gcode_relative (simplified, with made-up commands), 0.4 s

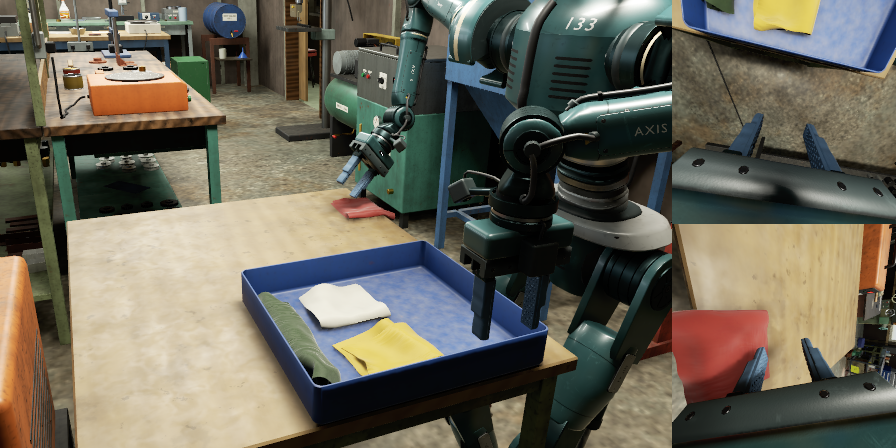R 233 -457 66, 71 13 -69, 68 12 72, 48. L 444 313 164, 1 1 -100, -100 8 -1, 57. Base. Camera 891 757 518, -43 -83 -37, -89 45 2

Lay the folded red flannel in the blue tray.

T1 G91 G1 X-20.7 Y1.5 Z-1.7 A2.9 B-15.0 C-0.1 S48.1
